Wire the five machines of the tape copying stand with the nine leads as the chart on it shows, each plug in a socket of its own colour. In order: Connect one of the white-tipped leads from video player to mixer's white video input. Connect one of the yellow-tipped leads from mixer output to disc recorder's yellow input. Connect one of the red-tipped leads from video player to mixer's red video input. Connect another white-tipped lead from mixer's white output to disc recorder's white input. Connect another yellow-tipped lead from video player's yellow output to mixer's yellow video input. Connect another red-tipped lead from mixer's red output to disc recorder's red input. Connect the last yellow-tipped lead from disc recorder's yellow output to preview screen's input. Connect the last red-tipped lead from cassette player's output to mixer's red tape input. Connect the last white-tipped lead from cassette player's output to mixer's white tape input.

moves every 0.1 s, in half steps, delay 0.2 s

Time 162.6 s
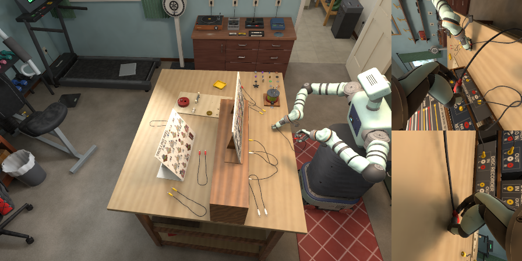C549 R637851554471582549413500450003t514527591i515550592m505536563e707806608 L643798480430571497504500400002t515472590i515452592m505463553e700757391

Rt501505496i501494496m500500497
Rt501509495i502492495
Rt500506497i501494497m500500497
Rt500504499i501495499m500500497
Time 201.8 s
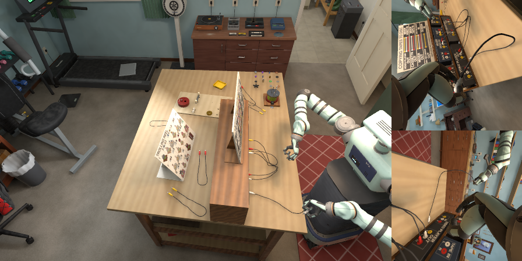C549 R619798448431571487518500402009t515524590i514555592m506536562e669766545 L620798362436572474538500407002t516472590i515452592m505462553e709761301

R483514489501504499500 L515502507500504500500
R468524478501508496500 L517500509500506500500
R452532468500512494500 L515500507500506500500
R440540458500514494500 L511502506500504500500
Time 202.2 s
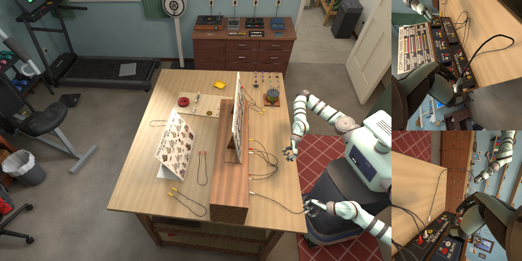C549 R617799447431571488517500401009t515524590i514555592m506536562e667767543 L622798363435572474537500407002t516472590i515452592m505462553e710761301

R430544454500516494500 L508502503
R428544453500518494500 Lt499495498
R428544453500518494500
R428546453500516494500
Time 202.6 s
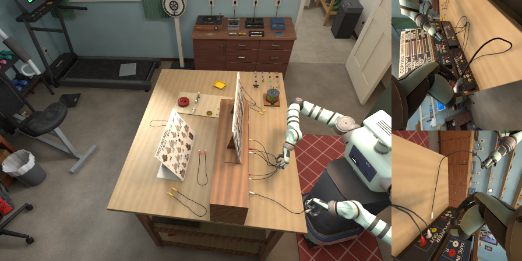C549 R603807439434575496507500400009t515524590i514555592m506536562e655776532 L624798364434572476534500406002t516472590i515452592m505462553e711760301

R428546453499516496500
R428544453499518496500
R430546454499518496500
R434548458499516496500
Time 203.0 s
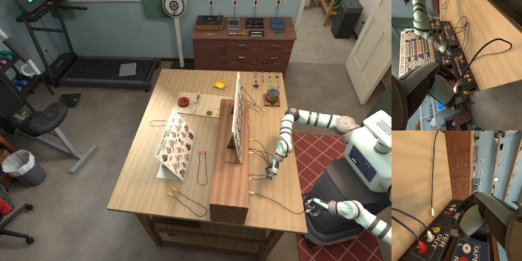C549 R587817428438579504494500400009t515524590i514555592m506536562e645783516 L624797364435572476534500406002t515472591i515452592m505462553e711760301

R442548461499514496500
R458552471499510499500
R473556481500506500500
R487554493499504501500
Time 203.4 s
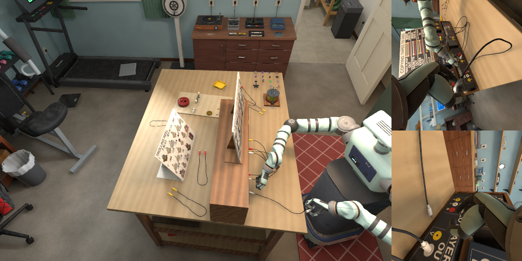C549 R572828419444582511482500402009t515524590i514555592m506536562e640789498 L624797364435572476534500406002t515472591i515452592m505462553e711760301

R497548500
R503536503
R503520503
R501510501
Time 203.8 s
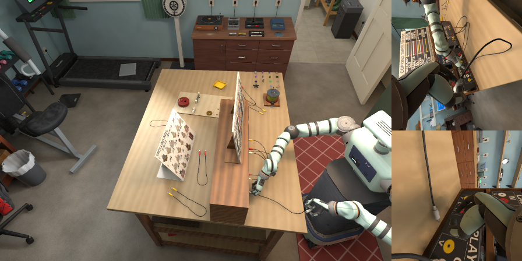C549 R568840416444582512479500402009t515524590i514555592m506536562e641796491 L624797364435572476534500406002t515472591i515452592m505462553e711760301

R503504500
hold
hold
hold
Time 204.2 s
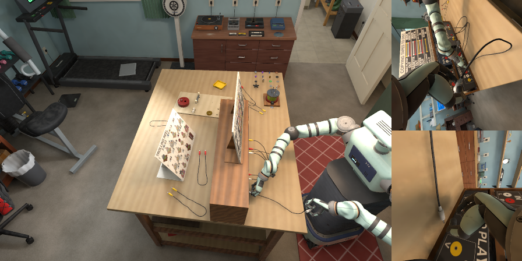C549 R568842416444582512479500402009t515524590i514555592m506536562e641797491 L624797364435572476534500406002t515472591i515452592m505462553e711760301

hold
hold
R501500504 L501500504
hold
L501500504
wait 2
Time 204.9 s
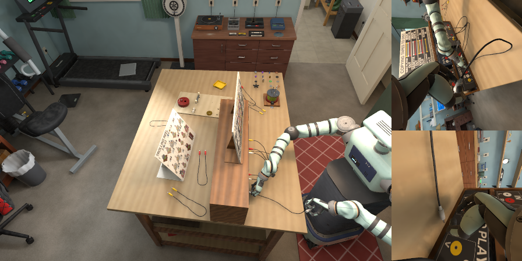C549 R568842417444582512479500402009t515524590i514555592m506536562e641797491 L624797364435572476534500406002t515472591i515452592m505462553e711760301

R504506501500504500500
R506512503500510500500
R506522503500514500500
R507528501500516500500
R506530503500512500500
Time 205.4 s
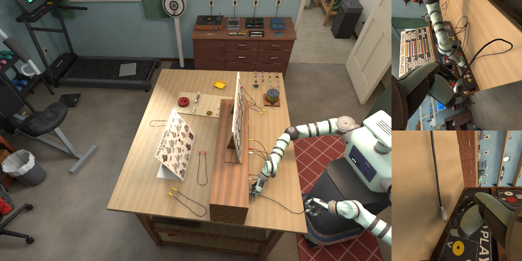C549 R568844417444582514475500403009t515524590i514555592m506536562e641798491 L624797364435572476534500406002t515472591i515452592m505462553e711760301

R504528501500506500500
R504520501501504501500
R503512503
R501506501500500500500
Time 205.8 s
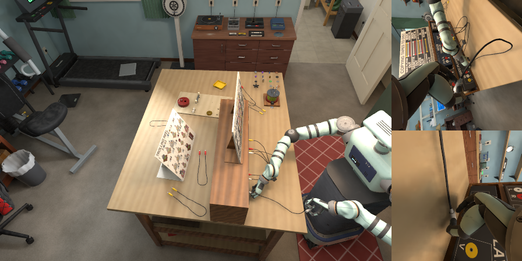C549 R569850417446582519467500406009t515524590i514555592m506536562e642802489 L624797364435572476534500406002t515472591i515452592m505462553e711760301

hold
hold
Rt499500501
hold
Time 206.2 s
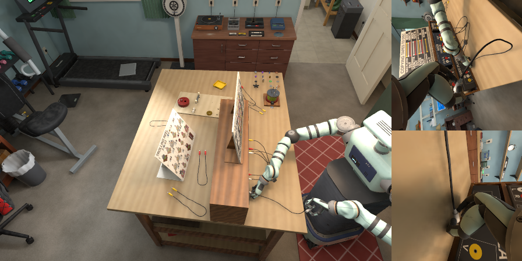C549 R569851417446582520466500406009t515524590i514555591m506536562e642802489 L624797364434572476534500406002t515472591i515452592m505462553e711760301

Rt500504500i501495500
R503502503
Rt501504500
Ri500495500
hold
Rt500499499i500499499
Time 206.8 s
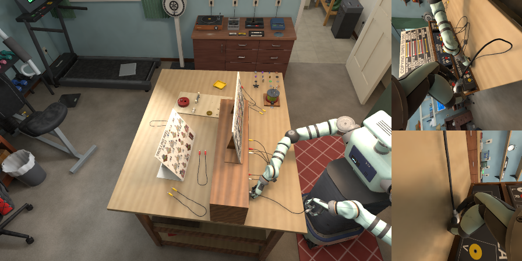C549 R569851417446582520466500406004t515527590i515551591m506536562e642802489 L624797364435572476534500406002t515472591i515452592m505462553e711760301

Rt501503497i501496497m500500498
Rt501507496i502493496m500500497
Rt501505498i501495498
Rt500503499i500497499m500500497
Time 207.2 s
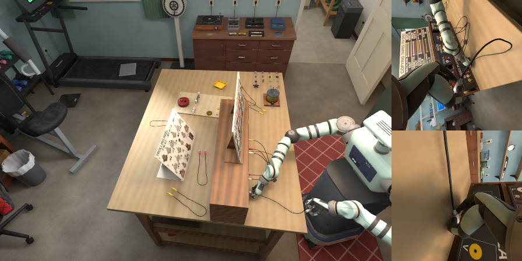C549 R569851417446582520466500406003t515527590i515549591m506536562e642802489 L624797364435572476534500406002t515472591i515452592m505462553e711760301

Rt500504498i500496498
Rt500501499i500498499m500500497
hold
R501498501t500504499i500496499m500500497 L507502504500502500500
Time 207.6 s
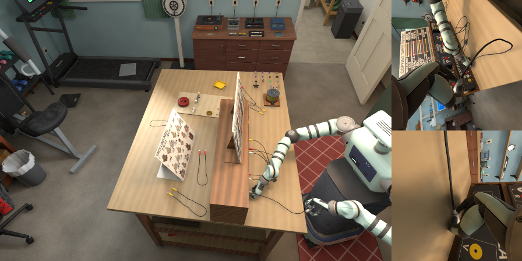C549 R569851417446582520466500406002t515528589i515549591m506536558e642803489 L624797364434572476534500406002t515472591i515452592m505462553e711760301

R501494501 L517502509499506501500
R501484501e494482500 L530502516500512503500
R504472501m500501499 L541502522501516501500
R504460501i501496498m500501499 L544500522500516500500
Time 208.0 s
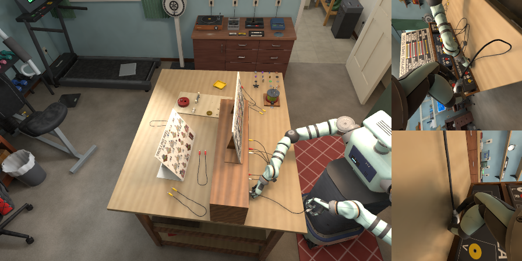C549 R569851417446582520466501406002t515528590i515549591m506536555e642802489 L625797365434571478532500405002t515472591i515452592m505462553e712760301

R506448503m500501499 L538502522500514500500t500494497
R511440509500496500500 L527502516500510500500t500493497i501506497
R524436516501492501500 Lt500495498i501505498
R539440526500490503500t501505499i501495498 L504502504
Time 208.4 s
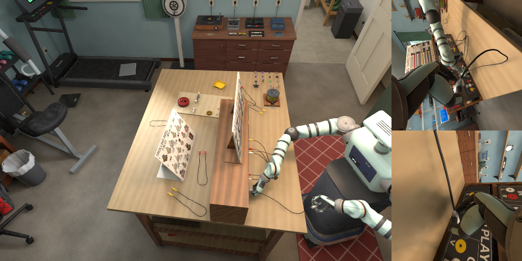C549 R569842417446582520466500406003t515528590i515549591m506537553e641797491 L634797369431571486521500402002t515472590i515452592m505462553e717759299

R555444536500484506500t501506498i501494497
R565448543501480504500t501507497i501493496
R570450546501480504500t501508497i501492496
R574452547501480504500t501509496i502491495
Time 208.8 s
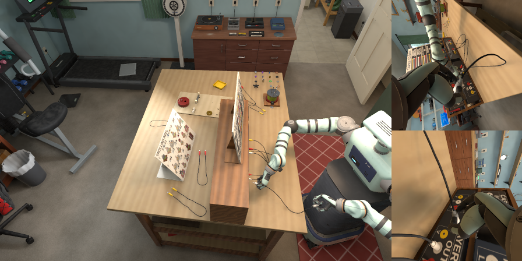C549 R577828422442580515475500403002t515528590i516548591m506538553e642791503 L635797370431571487519500402002t515472590i515452592m505462553e717759299

R574452547501478504500t501510496i502491495e530456574
R573454546500478506500i501490495e535452570
R573452546500478506500
R574452547500478506500
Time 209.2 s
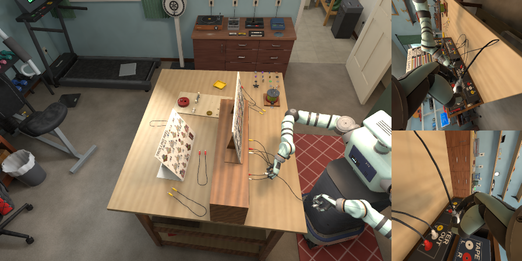C549 R593816432437577506490500400002t515528590i517548591m506538553e647783521 L635797370431571487519500402002t515472590i515452592m505462553e717759299

R573452546500478506500
R569456545501480504500
R562460540500482503500
R549470530500484503500
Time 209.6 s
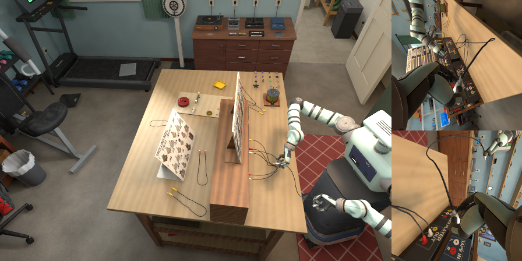C549 R609805442432573495507500400002t515528590i515548592m506538553e658774536 L635797370431571487519500402002t515472590i515452592m505462553e717759299

R532482519500490503500
R518490510499494501500
Rt501509496i502491495m500500499
Rt500505498i501494497
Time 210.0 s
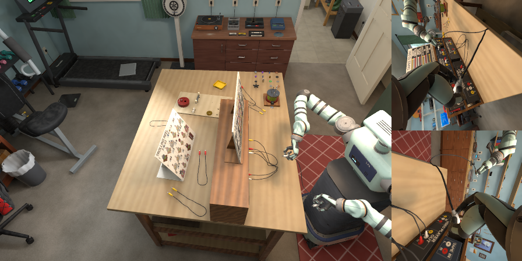C549 R619798448431571488518500402002t515528590i515548592m506538553e669766545 L635797370431571487519500402002t515472590i515452592m505462553e717759299

Ri501495497
hold
hold
hold
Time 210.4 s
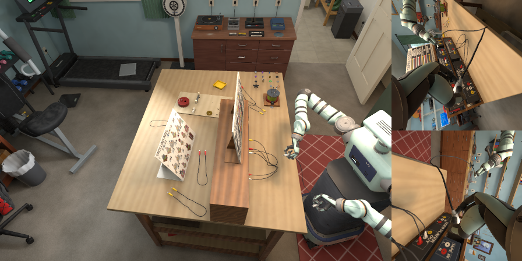C549 R620797449431571486519500402002t515528591i515548592m506538552e670766545 L635797370431571487519500402002t515472590i515452592m505462553e717759299

L503502500
hold
hold
hold
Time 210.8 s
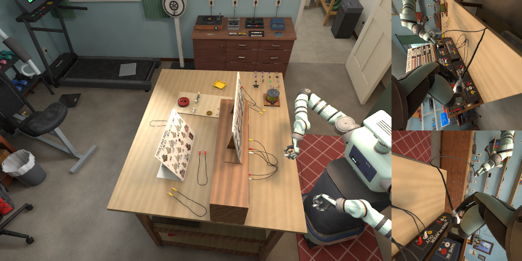C549 R620797449431571486519500402002t515528591i515548592m506538552e670766545 L635797370431571487519500402002t515472590i515452592m505462553e717759299

R503502500 Le497504500
Le496520496
Le493534493
Re497498500 Le492536494
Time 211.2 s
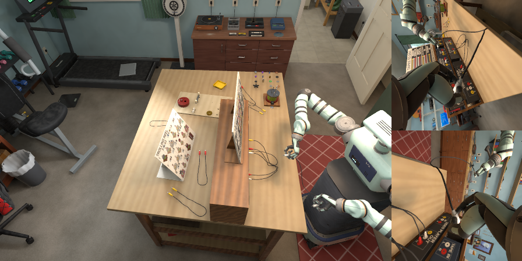C549 R620797449431571486519500402002t515528591i515548592m506538552e670766545 L635797370431571487519500402002t515472590i515452592m505462553e717759299

Le492538497
Le490532498
hold
hold
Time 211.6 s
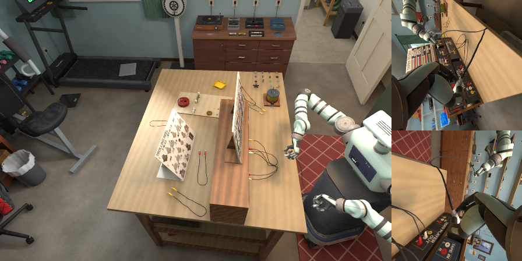C549 R620797449431571486519500402002t515528591i515548592m506538552e670766545 L635797370431571487519500402002t515472590i515452592m505462553e716767298

hold
L503502500
hold
B502497496
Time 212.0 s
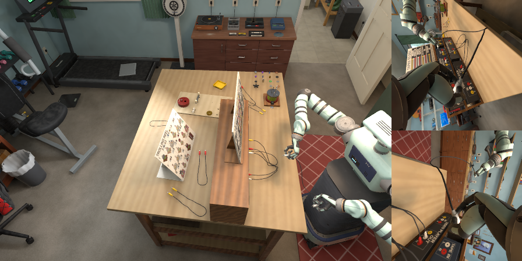C549 R620797449431571486519500402002t515528591i515548592m506538552e670766545 L635797370431571487519500402002t515472590i515452592m505462553e716769298

B508488487
B515477474
B522466462
R493508513499500499500 B527457454
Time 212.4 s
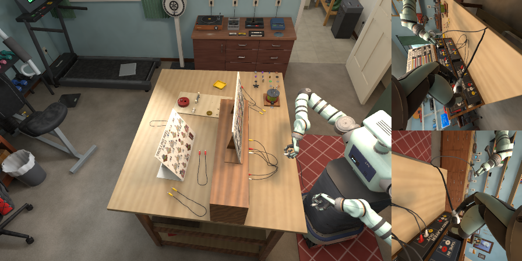C549 R619797451430571488517500401002t515528591i515548592m506538552e670766549 L633797373430571489517501401002t515472590i515452592m505462553e711769300

B529452448
B530449444
B530450445
B528454450
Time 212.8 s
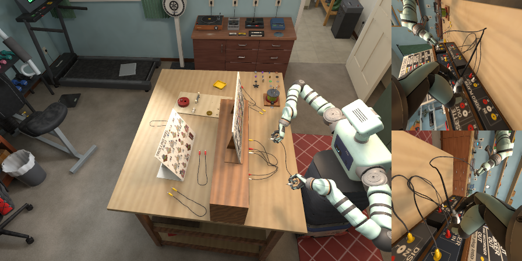C549 R605800488431572497503499400002t515528591i515548592m506538552e673766574 L609799409430572497503499400002t515472590i515452592m505462553e680769322

B524462458
B519471468
B512481479
hold
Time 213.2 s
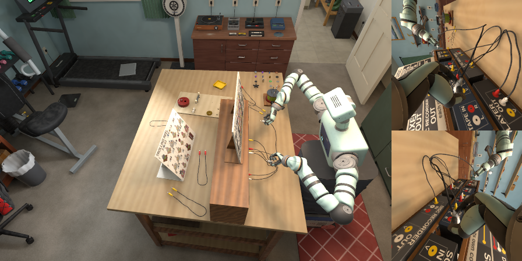C549 R601798524431572508488500401002t515528591i515548592m506538552e682764602 L592799445431571508488500401002t515472590i515452592m505462553e652767350

R510494487
Rt501504498
hold
hold
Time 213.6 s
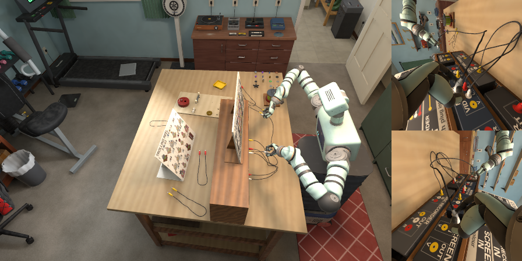C549 R603797535430571510485500401002t515528591i515548592m506538552e686763609 L591797456430571511484499401002t515472590i515452592m505462553e646766358

hold
hold
hold
hold
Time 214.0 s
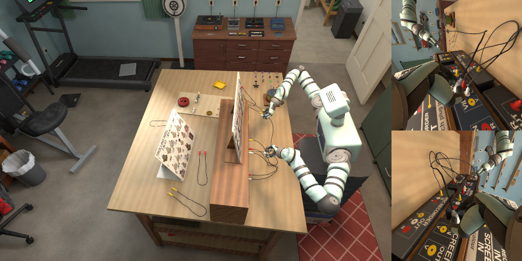C549 R602798534431571511485500401002t515528590i516548592m506538552e686763609 L590798456431571511484500401002t515472590i515452592m505462553e645767358

hold
R504504499 L504504501
hold
hold
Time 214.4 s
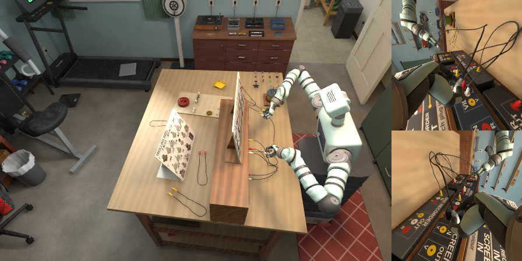C549 R603797534431571511485500401002t515528590i516548592m506538552e686763609 L590798455430571511484500401002t515472590i515452592m505462553e645767358

hold
hold
hold
R503504492496500499500 L506500509496500499500
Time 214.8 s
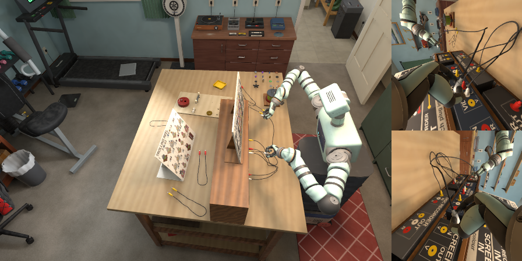C549 R603798534431571511485500401002t515528590i516548592m506538552e686764609 L591798456430571511484500401002t515472590i515452592m505462553e645767358

R504510482492500497500 L507500524490500496500
R502522467484498496500 L508500543485500493500
R502532453476498493500 L512502561480500488500
R505538442470498490500 L513502577475498486500
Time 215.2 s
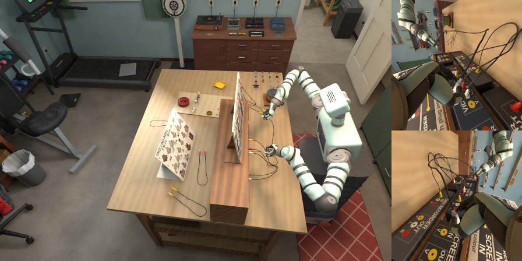C549 R603799532432572509485497401002t515528590i516548592m506538552e685765609 L591798458432572508484497401002t515472590i515452592m505462553e641767361

R506542435469496488500t500506498i501494496 L515502586469496486500i501506496
R508544431466494488500t500507497i501493495 L516500588468496484500t501494498
R509546429466492488500t501508497i502492495 L518502586469496486500t501493497i501507495
R505550434470494490500t501509496i502491495 L516504582470494487500t501492497i502508496
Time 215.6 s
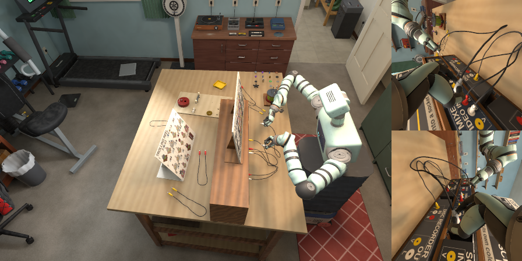C549 R603807520437578492486478403002t515528590i515548592m506538552e676775607 L593799473439579493484479403002t515472590i515452592m505462553e622765381

R499552436476494493500t501510495i502490494 L511510576473494487500t501491496i502509495
R492560443482494496500 L499522562480496491500t501490495
R484568452489496497500 L485534542487496496500i501510494
R478572460t501510496 L473540524494498497500
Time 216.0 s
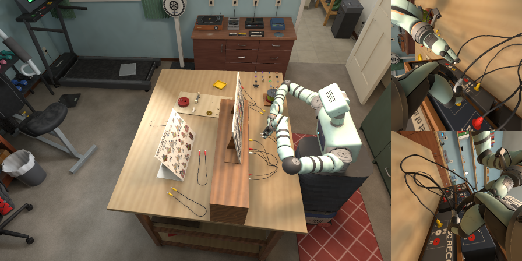C549 R602818505444578471488458410002t515528590i516548591m506538552e668793602 L595801491449581471485458410002t515472590i516452591m505462553e614756410

R475568466 L466538511
R472558471500500500500 L465528504
R475544477 L467516501
R476526484500498500500 L477508503
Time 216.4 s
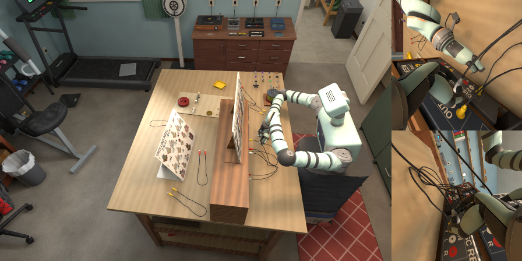C549 R595832498446577466489453412002t515528590i516548591m506538552e663807595 L589809498452580464485452413002t515472590i516452591m505462553e612760420

R477514488 L484504501
R480508488 L492502500t501491496i502508495
R489504486499498499500t501508496i501491495 Lt501495498i501505497
R499502484t501507497i501492496
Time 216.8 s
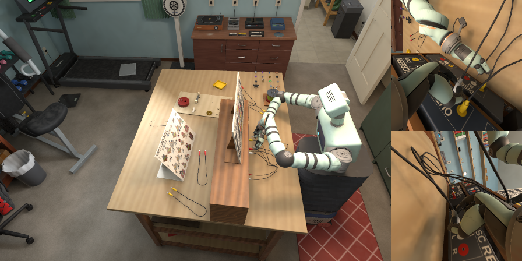C549 R587839496446577465489453412002t515528591i516548591m506538552e658806591 L582811498452580465485453413002t515472590i515452591m505462553e611763421

R509500483t501504498i500495497 L504498499
hold
R524498479
hold
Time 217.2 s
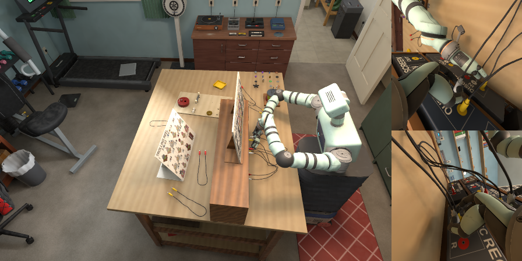C549 R582840496447577465489453413002t515528591i517548592m506538552e653800589 L582811498452580465485453413002t515472591i516452592m505462553e611763421

hold
hold
hold
hold
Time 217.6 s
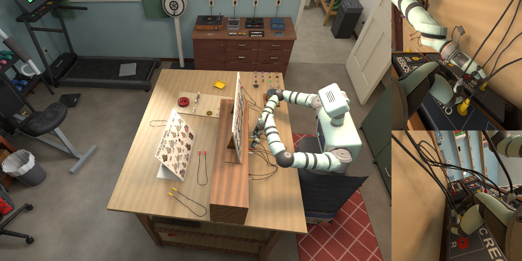C549 R581840496447577465489453413002t516527591i516548591m506538552e653799589 L582811499452580465485453413002t515472591i516452592m505462553e611763421

R526498478
hold
L504498499
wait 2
R523496478 L500498500500500497500
R520494475500500497500 L497498500499502496500
R519496476e452438471 L497498500499502496500
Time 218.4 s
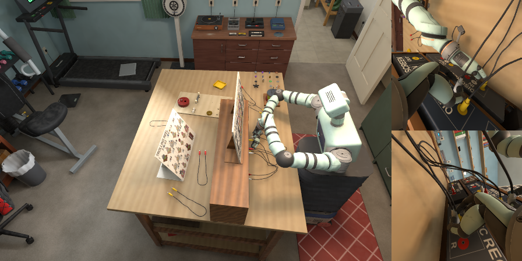C549 R582840496447577465489453413002t516527591i516548591m506538552e653800589 L582811498452580465485453413002t515472591i516452592m505462553e611763421

R516500482e448422470 L496498501
R513504487t500506498e451420467 L496500501
R504502490499500499500t500505499e451428461 L497500500
R504500487t500506498 L494500500
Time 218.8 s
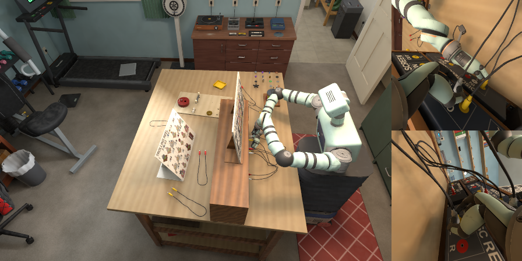C549 R581840495448578465490453412002t516527591i516548591m506538552e650795588 L580811499454581464483453413002t515472591i516452592m505462553e611763423

R517500483t500505498 L494498500
R517500486
hold
hold
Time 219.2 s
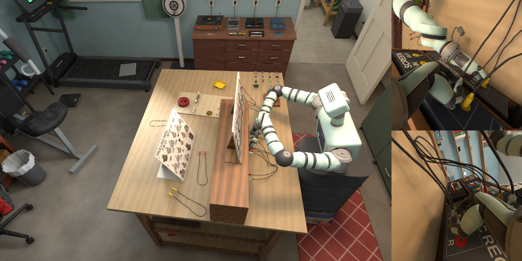C549 R578839497448578464490453412002t516528591i516548591m506538552e647786586 L578811499454582464483453414002t516472591i516452591m505462553e611764423

hold
Lt499494498
R516504485 Lt499493497i501507496
R513506485 Lt500492497
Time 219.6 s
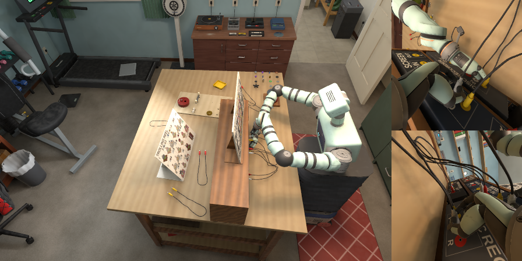C549 R578839497448578464490453412002t516527591i516548591m506538552e647785586 L578811499454581464483453413002t516472591i516452591m505462553e611764423

Lt500491496i502509495
Lt500490496
Lt500490495i502510494
Lt500493497i501507496
